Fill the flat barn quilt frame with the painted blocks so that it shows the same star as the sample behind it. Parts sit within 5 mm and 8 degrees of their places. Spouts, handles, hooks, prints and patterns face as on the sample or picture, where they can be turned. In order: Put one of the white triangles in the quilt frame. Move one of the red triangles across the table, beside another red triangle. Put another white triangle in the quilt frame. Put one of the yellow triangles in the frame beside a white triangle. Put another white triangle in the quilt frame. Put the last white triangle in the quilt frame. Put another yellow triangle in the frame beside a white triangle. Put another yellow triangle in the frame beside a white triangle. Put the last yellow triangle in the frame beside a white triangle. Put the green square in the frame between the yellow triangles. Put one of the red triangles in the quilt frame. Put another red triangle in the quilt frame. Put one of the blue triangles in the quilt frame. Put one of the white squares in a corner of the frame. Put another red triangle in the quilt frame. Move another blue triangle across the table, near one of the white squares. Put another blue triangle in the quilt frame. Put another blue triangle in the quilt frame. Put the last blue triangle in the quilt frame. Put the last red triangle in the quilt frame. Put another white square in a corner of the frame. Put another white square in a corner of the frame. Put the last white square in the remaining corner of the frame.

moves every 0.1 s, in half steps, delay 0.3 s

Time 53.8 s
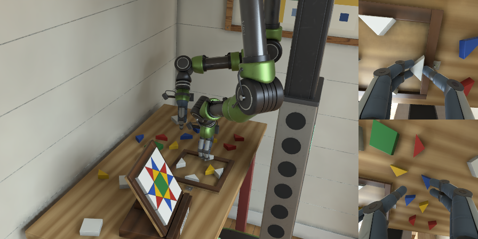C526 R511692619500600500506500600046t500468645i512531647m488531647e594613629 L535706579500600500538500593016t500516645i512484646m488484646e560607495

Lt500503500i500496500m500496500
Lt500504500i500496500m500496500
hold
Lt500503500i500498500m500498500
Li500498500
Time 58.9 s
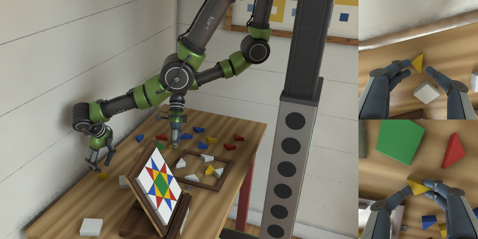C526 R504710605500600500506500600022t500480645i512519646m488518646e582613629 L438702549495600504565500576029t500524645i512477647m488478647e505605529

hold
hold
R503490501
R503476501
R505456497500494500500
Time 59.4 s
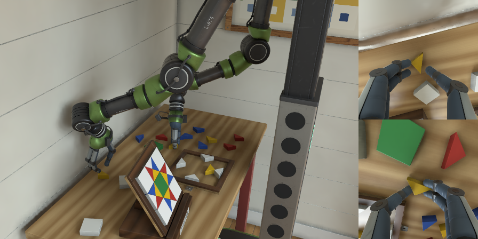C526 R504710605500600500506500600021t500480645i512519646m488517646e582614629 L438702549495600504565500576029t500524645i512477647m488478647e505605529

R510436489500482500500
R518434480500470500500
R522444473500462500500
R527466470500456500500
R527482468500452500500
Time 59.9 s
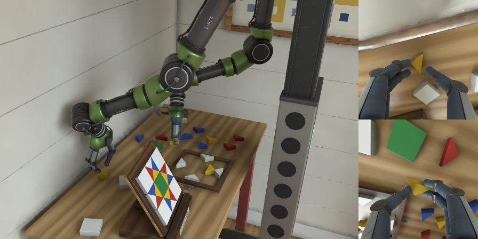C526 R505702604500600500501500600021t500480645i512519646m488517646e585614629 L438702549495600504565500576029t500524645i512477647m488478647e505605529

R527492468499452498500
R527496468499452498500
R527500468499452498500
R529500467500452500500
R529500467500452500500
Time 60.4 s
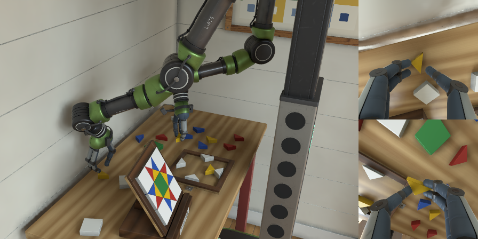C526 R510697598500600500469500595021t500480645i512519646m488517646e586614630 L438702549495600504565500576029t500524645i512477647m488478647e505605529

R527498468500452500500
R527498468499452498500
R527498468499452498500
R527500468499452498500
R527500468500452500500
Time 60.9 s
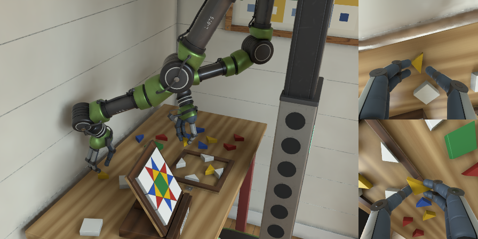C526 R516697591500600500438500579021t500480645i512519646m488517646e584614629 L438702549495600504565500576029t500524645i512477647m488478647e505605529

R527500468500452500500
R529498467500452500500
R529498467499452498500
R529498467499452498500
R528500469499452498500
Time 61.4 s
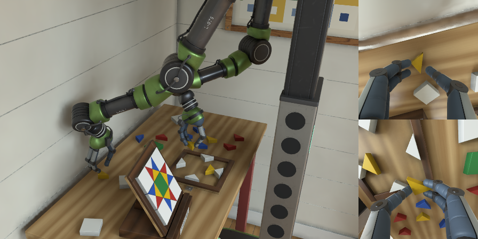C526 R522697584500600500413500550021t500480645i512519646m488517646e581613627 L438702549495600504565500576029t500524645i512477647m488478647e505605529

R527500468500452500500
R527502468500452500500
R527504468500452500500
R527510470500454500500
R524516474500460500500
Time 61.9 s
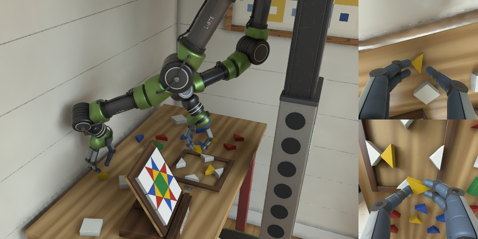C526 R527697577500600500402500521021t500480645i512519646m488517646e579613625 L438702549495600504565500576029t500524645i512477647m488478647e505605529

R520520479499468498500
R515522486499478498500
R509518492
R503510498498494501500
R503504501
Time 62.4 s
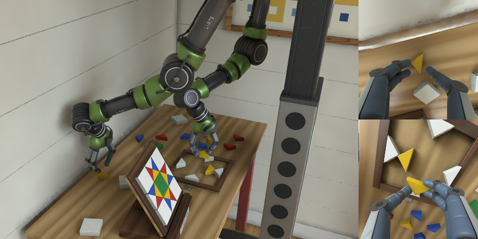C526 R531700572501600500400501491021t500480645i512519646m488517646e576613621 L438702549495600504565500576029t500524645i512477647m488478647e505605529

hold
R503500501
hold
L503500501
R502502499502504503500 L501516502
R503506498502506503500 L499532503503502501500
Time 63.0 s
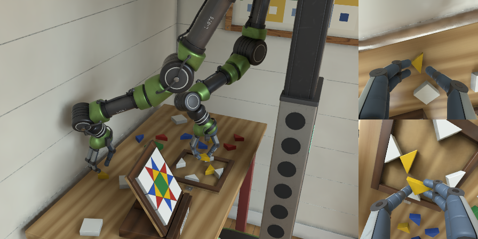C526 R532702571501600500401501487021t500480645i512519646m488517646e575612620 L438702549495600504565500576029t500524645i512477647m488478647e505605529

R503518498 L499538503
R502528499501502502500 L498534501t500497500i500504500m500504500
R503530501 L501524502t500491500i500505500m500505500
R505524504 L503514501i500505500m500505500
R505516504 Lt500496500i500505500m500505500
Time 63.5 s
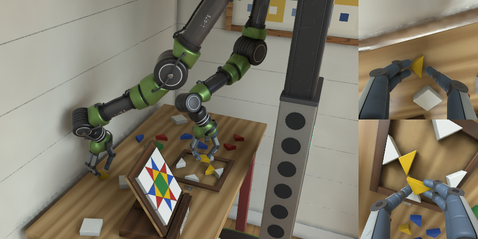C526 R532703571499600501401499490021t500480645i512519646m488517646e575612620 L438707549495600505566500575029t500523645i512477647m488478647e501602529

R505510504 Lt500501500i500505500m500505500
R502506503t500502499i500498499m500499499 Lt500498499i500502499m500502499
R501504502t500497500i500503500m500504500 Lt500494498i500503499m500503499
R501504502t500494501i500506500m500507500 Lt500492497
R503502501t500494501i500506500m500508501 Lt500493498i500503499m500503499
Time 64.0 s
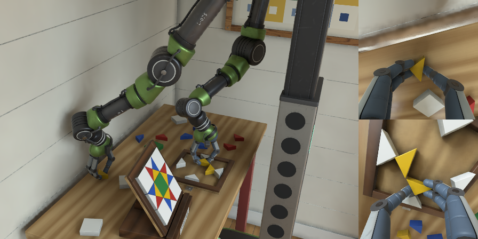C526 R532708571499600501401499490021t500480645i512519646m488517646e574612619 L438710549495600505566499575017t500518645i512484647m488484647e496600530

R503490501i500505500m500507501 L500490500i500504498m500504498
R504474502t500501500i500499500m500501500 L503482501
R504456511500494500500i500498500m500498500 L508464502498502501500m500505498
R506444522501488502500 L521450504498506501500
R506446534498482504500 L545438509498516504500
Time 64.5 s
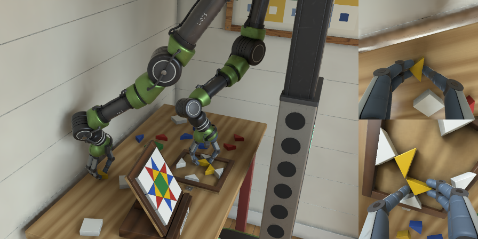C526 R532708571499600501401499490034t500474646i512525646m488525647e574612619 L437709549495600505566500575015t500515645i512483646m488483647e496600530

R500458539495476507500 L572436511494528506500
R495472542493472511500 L595450516492538507500
R491484545492470514500 L609466520493544509500
R495492547495468515500 L616484520493548509500
R497496550497466511500 L619494521493548509500
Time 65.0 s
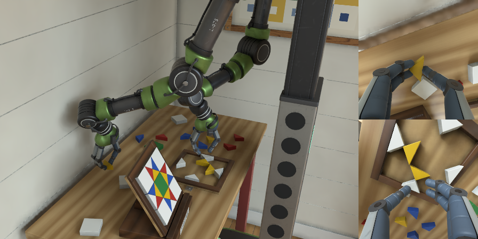C526 R532698576496600499402496479029t500476645i512523646m488523647e580613624 L445699550493600504573503568015t500515645i512483646m488483646e512608530

R502498555501464509500 L618498519494548510500
R507500559501464506500 L618498519494548510500
R510500561503464505500 L618500519497550511500
R516500563504464502500 L618500519497550511500
R520500565505464501500 L618500519497550511500
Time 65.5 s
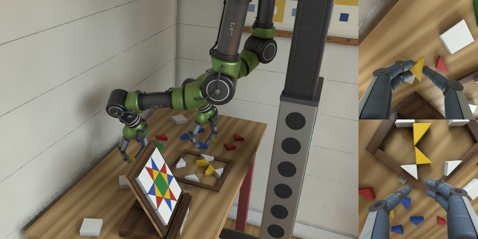C526 R531697588489599493412487454029t500476645i512523646m488523647e589614631 L470696555487599502592512536015t500515645i512483646m488483646e542614528

R523500567508464498500 L618498519497548511500
R528502572509464495500 L617498517500548512500
R534502573509466492500 L617500517502548511500
R542506575512470488500 L617504517502548511500
R545510573512472486500 L614506517502548511500
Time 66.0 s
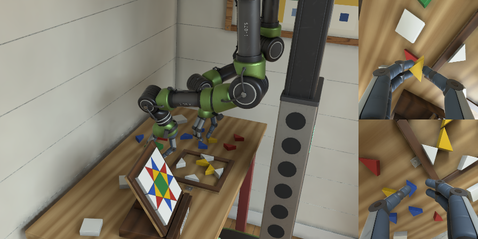C526 R534697600490599493425488435029t500476645i512523646m488523647e595613635 L492696559480598505598519505015t500515645i512483646m488483646e558613521

R537516564511474487500 L604512515503544510500
R526522552507476491500 L588518511504538507500
R514524536503482498500 L562522507503526505500
R506522522 L540522504502516503500
L520516502
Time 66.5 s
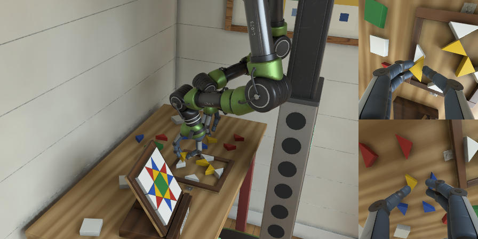C526 R542699615500600499441499419029t500476645i512523646m488523647e602612638 L515698563475596513592527473015t500515645i512483646m488483646e568608505

R501508506500498500500
R501502502 L503502501502502499500
hold
hold
hold
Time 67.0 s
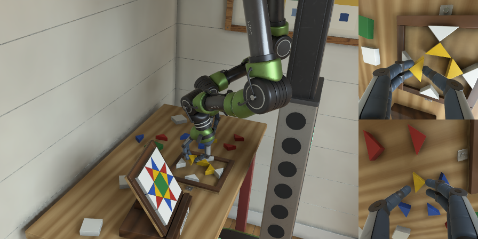C526 R543702619500600500446500416029t500476645i512523646m488523647e604611638 L522701564475595517589530465015t500515645i512483646m488483646e566607498

hold
hold
R500500500
hold
R500500500
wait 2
R500516500 L500504500500498500500
R498532501 L500510500500496500500
R498540501 L500522500
R498536501t500504500i500496500m500496500 L500530500
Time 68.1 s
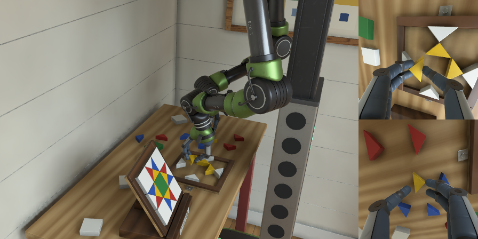C526 R543702619500600500446500416029t500476645i512523646m488523647e604612638 L522701564475595517589529464015t500515645i512483646m488483646e567607498

R500526500t500505500i500490500m500495500 L500530500
R503516501t500505500i500495500m500495500 L500524500
Rt500505500i500495500m500495500 L500516500
Rt500505500i500497500m500495500 L498508501t500496499i500503499m500504499
R500500500t500501500i500499500m500499500 Lt500499500i500501500m500501500
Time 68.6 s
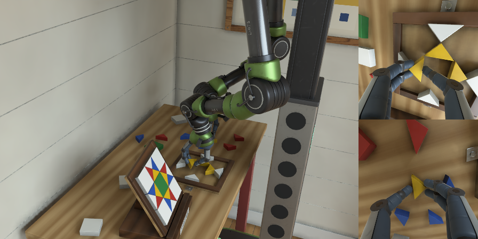C526 R542710619500600500446500416020t500481645i512516647m488519647e601612637 L521706565475595517589529466015t500515645i512483646m488483646e565607500

Rt500504498i500497498m500497498 L498500501t500501500i500499500m500499500
Rt500506497i500495498m500496498 Lt500502500i500498500m500498500
Ri500496498 Lt500503500i500496500m500496500
Rt500506498i500495499m500495499 L500500500t500504500i500496500m500496500
Lt500504500
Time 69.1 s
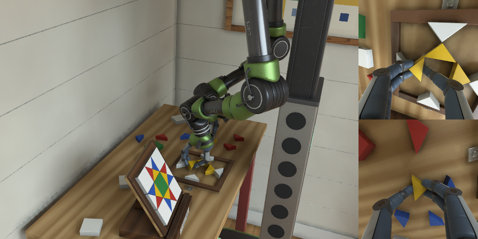C526 R542710619500600500446500416016t500483645i512515646m488517646e601612636 L521707565475595517589529466018t500517645i512482646m488482647e565608501

Lt500504500
Rm500494498
hold
R502498499 L500498500t500501500
R502490499 L502484499
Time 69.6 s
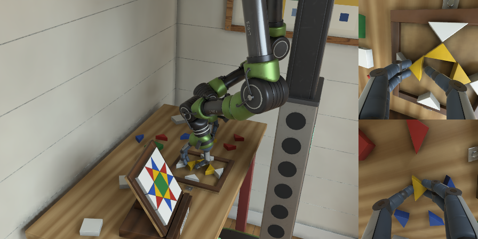C526 R542710619500600500446500416015t500484645i512515646m488516647e601612636 L521707565475595517589529466027t500522645i512478646m488478647e565608501

R501478497 L499466498t500505500i500496500m500496500
R499460491 L493438495500496500500t500513500i500487500m500487500
R496448481498498501500 L481418491499490498500t500518500i500482500m500482500
R491444461495496503500 L459406482497478495500i500485500m500485500
R485448444493494504500 L438406474496468493500
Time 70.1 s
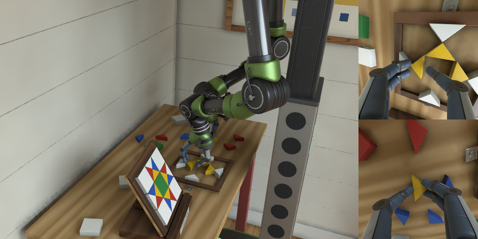C526 R542708619500600500446500416015t500483645i512515646m488516647e601612637 L521704565475595517589529466032t500525645i512476646m488476647e566607500

R481462428491494505500 L421422465495460491500
R477474421491494505500 L412442461495456491500
R476486416490494506500 L408464461495454491500
R477494414490494506500 L405480461496452493500
R477498414490492506500 L400492464499452494500
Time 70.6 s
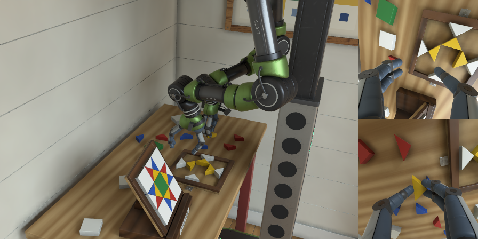C526 R540698609498600496449496414015t500483645i512515646m488516647e601612639 L510686560477597511595525483065t500542645i512460647m488460647e573607505

R479500413489492504500 L396496466501452497500
R477500414489492504500 L394498465502452499500
R478500411489494504500 L395498464502452499500
R479500413490494506500 L397498463501452497500
R479500413490494506500 L401498461501454495500
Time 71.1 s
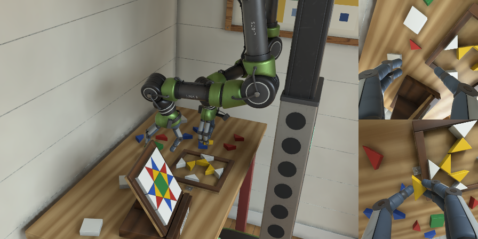C526 R535697591494599489454488412015t500483645i512515646m488516647e593613636 L490683552479598503597520516065t500542645i512459646m488459647e566611519

R477500414489494504500 L404498459503454494500
R477500414489492504500 L407498457502454492500
R479504413489492504500 L412498457503454489500
R478508415489492504500 L417498458504454486500
R482514425489494504500 L426498457506456483500
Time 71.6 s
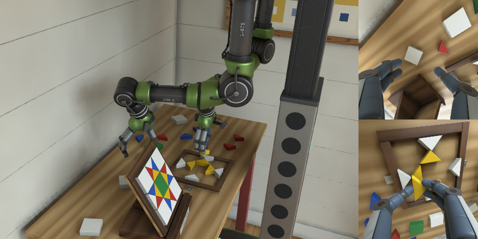C526 R530697572491598482458480411015t500483645i512515646m488516647e585614628 L468683543483599498586516548065t500542645i512459646m488459647e550614526

R485516439490496503500 L435498457505460481500
R492518458 L440498461506464483500
R497516476497498502500 L444496468505468488500
R499510491 L456496477503474494500
R501504497 L471496487502482496500
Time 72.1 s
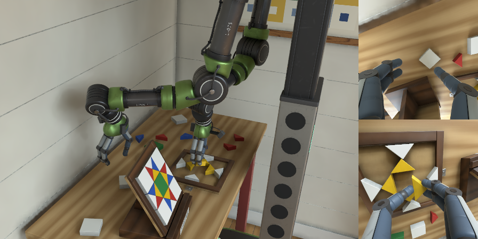C526 R526699556490596474463472411015t500483645i512515646m488516647e577613619 L452683534496600498568505573065t500542645i512459646m488459647e530612527

L484498493
L495498499
hold
hold
hold
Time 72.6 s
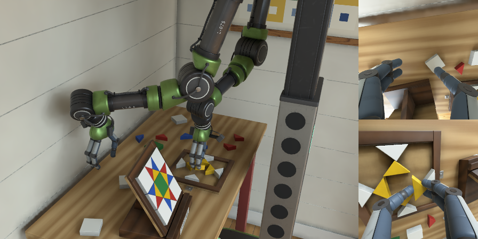C526 R525701554489596473464471411015t500483645i512515646m488516647e576612616 L445683530501600500557500582065t500542645i512459646m488459647e519610524

hold
hold
R504498502
Rt500505499i500494498
hold
R503500501
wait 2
R504502500
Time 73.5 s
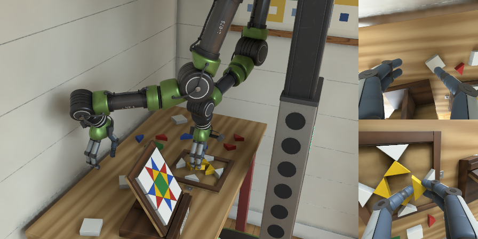C526 R525701554489596473464471411015t500483645i512515646m488516646e576612617 L444683530501600500557500582065t500542645i512459646m488459647e518610524

R506506499499502503500 L504498502
R504516500 L507498508498504501500
R504526500 L512498516498508501500
R502528499 L518498527500516500500
R502524499 L521498536501522502500
R502516499 L518498547500528504500
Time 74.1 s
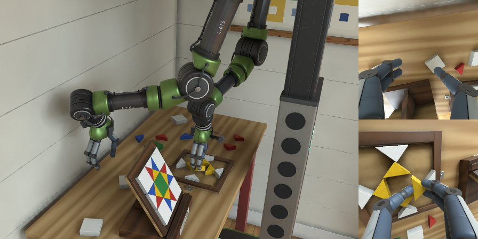C526 R526702554488596473463471412015t500483645i512514646m488516646e576612616 L445683530501600500557500582065t500542645i512459646m488459647e518610524

R501508497t500504499i500496499m500497499 L516498558501530509500
Rt500501500i500499500m500499500 L514498564499532510500
Rt500499500i500501500m500501500 L515500565500532512500
Rt500498500i500502500m500502500 L518500566499534510500
R503496501t500497500i500503500m500504500 L520500565501534509500
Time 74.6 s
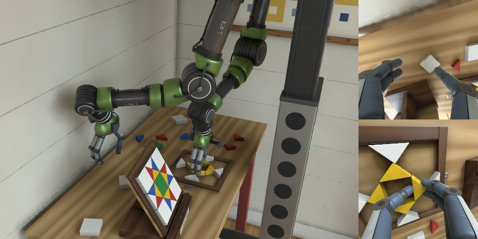C526 R526707553488596473463471412015t500483645i512515646m488516646e574612614 L448683538499600499569501572065t500542645i512459646m488459647e521610527

R503484501t500496500i500505500m500505500 L522502566500534507500
R505468504t500496500i500506500 L525504566500534507500
R518452522503500498500m500503500 L525504566500534507500
R536444549507498496500 L527502565500536504500
R556454576513498495500 L527502565500536504500
